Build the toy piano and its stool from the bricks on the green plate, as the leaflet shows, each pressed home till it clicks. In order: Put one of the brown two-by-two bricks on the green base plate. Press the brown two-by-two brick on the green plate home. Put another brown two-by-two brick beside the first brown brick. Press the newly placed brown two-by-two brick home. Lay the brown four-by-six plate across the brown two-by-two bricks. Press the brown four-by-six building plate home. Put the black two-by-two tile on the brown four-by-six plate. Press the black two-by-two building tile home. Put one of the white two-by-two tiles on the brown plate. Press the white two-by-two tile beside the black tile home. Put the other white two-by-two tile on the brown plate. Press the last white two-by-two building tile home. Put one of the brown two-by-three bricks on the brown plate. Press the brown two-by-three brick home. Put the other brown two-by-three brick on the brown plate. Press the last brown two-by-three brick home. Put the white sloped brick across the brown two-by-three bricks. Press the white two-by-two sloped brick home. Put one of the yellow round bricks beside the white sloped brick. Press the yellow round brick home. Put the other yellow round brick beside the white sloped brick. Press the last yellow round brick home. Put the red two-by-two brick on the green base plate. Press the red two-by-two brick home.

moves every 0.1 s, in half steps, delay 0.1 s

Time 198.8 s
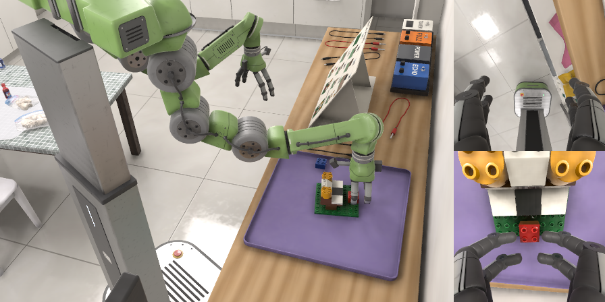C539 R577753504504600499518500598037t519473630i518527631m482521628r482479628e497693503 L504736633500600500568500427126t518574647i518426647m482426647r482574647e438694600

Rt500513500i500488500m500490502r500510502
R498500499t500505500i500489500m500495500r500505500
Rt500502500i500495500m500495500r500505500
R498500499i500496500
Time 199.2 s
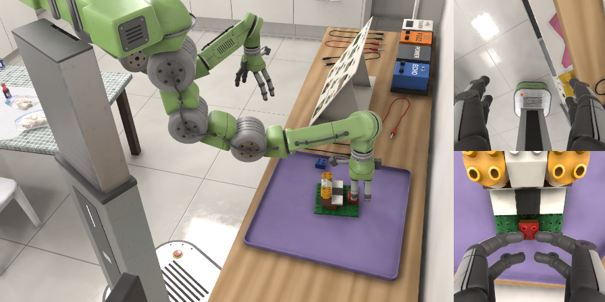C539 R577753504505600500519499598014t519485631i518515631m482514631r482486631e497694503 L504736633500600500568500427126t518574647i518426647m482426647r482574647e438694600

R497500501t500502500
R497500501t500503500
R497502501t500501499i500496498m500496498r500504498
R496506499t500501500i500499500m500499500r500501500
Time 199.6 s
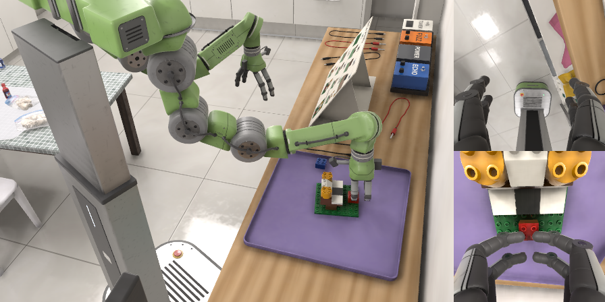C539 R577753504505600500519499598009t519487631i518512631m482512630r482488630e497694503 L504736633500600500568500427126t518574647i518426647m482426647r482574647e438694600

R496510499t500501500m500501500r500500501
R498514499i500501501m500502501r500498501
R497518501
R496522500i500502502
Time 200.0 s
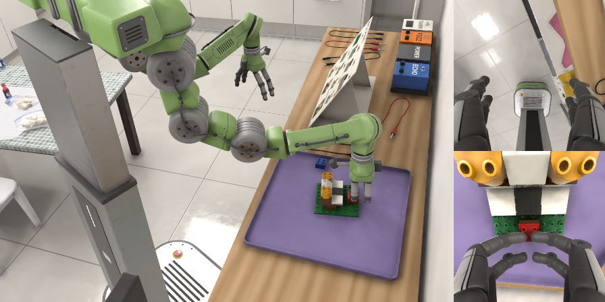C539 R577755504505600500519499598006t519489629i518510629m482512630r482488631e497694503 L504736633500600500568500427126t518574647i518426647m482426647r482574647e438694600

R496524500t500499502
R494530500t500499503i500503503
R494534500t500499504
R494534500t500499503i500501502m500498499r500503499
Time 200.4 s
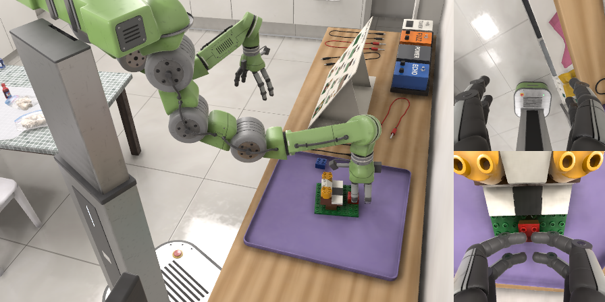C539 R578756504506600500519499598005t518489627i518510628m482512630r482488631e497694503 L503736633500600500568500427126t518574647i518426647m482426647r482574647e438694600

R494536500t500501502i500497501m500495497r500506497
Rm500494497r500507497
R494536500t500501502i500496501
Rr500502499
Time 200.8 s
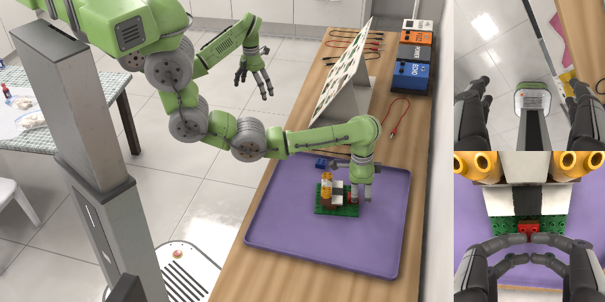C539 R578756504506600500519499598004t518490626i518510626m482508628r482493628e498694503 L503736633500600500568500427126t518574647i518426647m482426647r482574647e438694600

hold
hold
hold
R493518495t500498505i500500504m500499500r500500499
R493500495t500493507i500506508m500506504r500493504
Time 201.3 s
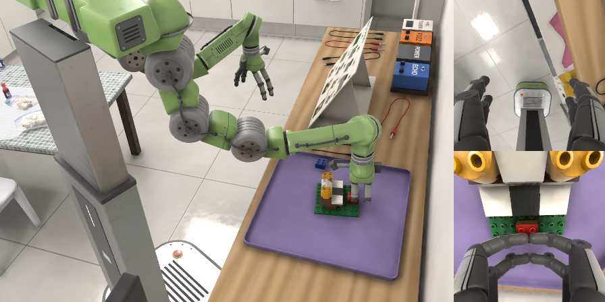C539 R578757504506600500519499598000t518492624i518508624m482507628r482493628e498694503 L503736633500600500568500427126t518574647i518426647m482426647r482574647e438694600

R493470497t500482511i500519512m500520509r500480509
R488438498t500473512i500529512m500529510r500471510
R476416501500500500500t500477508i500525508m500525507r500475507
R455412504t500486503i500516503
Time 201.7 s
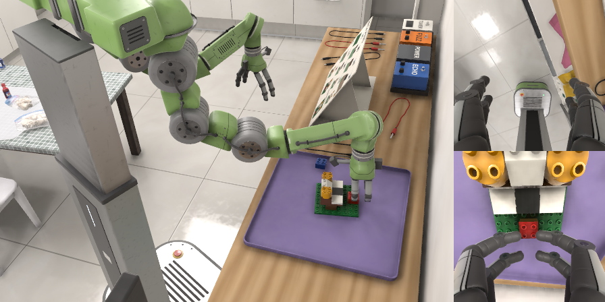C539 R577750504505600500519499598030t518476635i518522636m482522636r482478636e496693503 L505736633499600500568500427126t518574647i518426647m482426647r482574647e438694600

R441410509500500504500e469468503 Le502500501
R434408511500500506500m500503500e464458503 Le502502501
R436412512502500507500i500501500
R441420509502500507500
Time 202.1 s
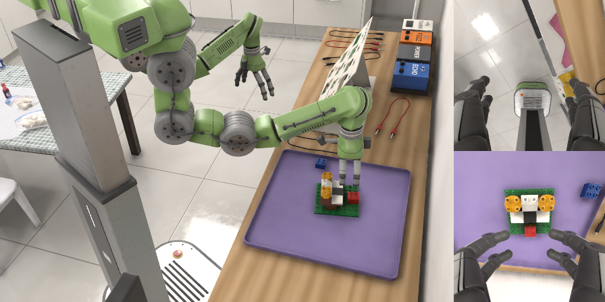C539 R566731505503600500519500598059t518462638i518538639m482537639r482463639e489687503 L504736633500600500568500427126t518574647i518426647m482426647r482574647e438695600

R455442506
R470462506
R484482502
hold
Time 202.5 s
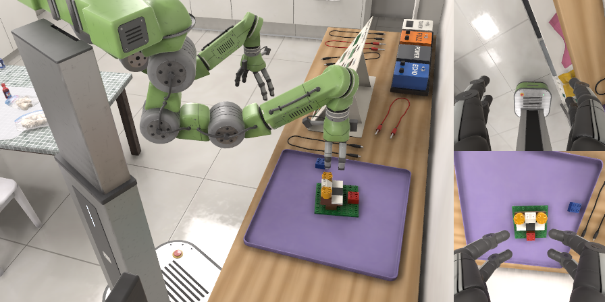C539 R557718507501600500519500598060t518462638i518538639m482538639r482463639e483680503 L504736633500600500568500427126t518574647i518426647m482426647r482574647e438695600

hold
hold
hold
hold
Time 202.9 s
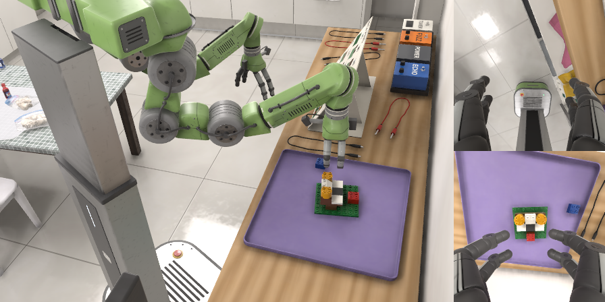C539 R556718507500600500519500598060t518462638i518538639m482538639r482463639e483680503 L504736633500600500568500427126t518574647i518426647m482426647r482574647e438695600

hold
R496498500
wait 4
R496498500
hold
hold
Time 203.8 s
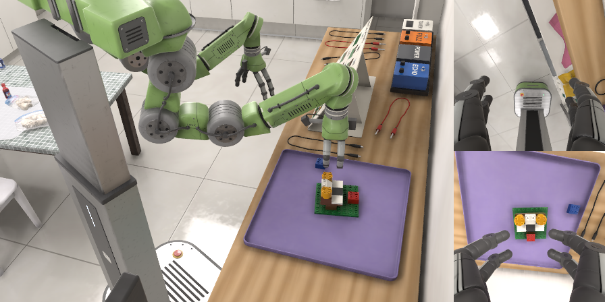C539 R556718507500600500519500598060t518462638i518538639m482538639r482463639e482679503 L504736633500600500568500427126t518574647i518426647m482426647r482574647e438695600

hold
hold
hold
hold
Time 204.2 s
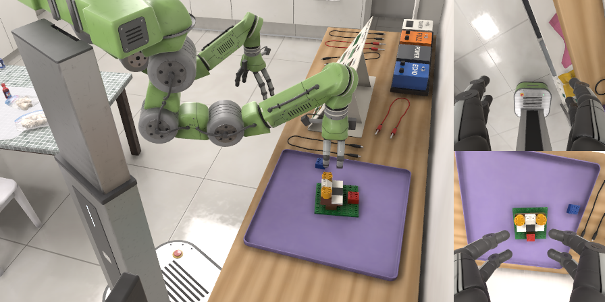C539 R556718507500600500519500598060t518462638i518538639m482538639r482463639e482680503 L504736633500600500568500427126t518574647i518426647m482426647r482574647e438695600

hold
hold
hold
hold
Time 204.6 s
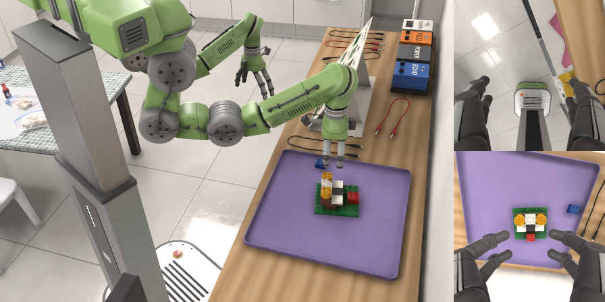C539 R556718507500600500519500598060t518462638i518538639m482538639r482463639e482680503 L504736633500600500568500427126t518574647i518426647m482426647r482574647e438695600

done
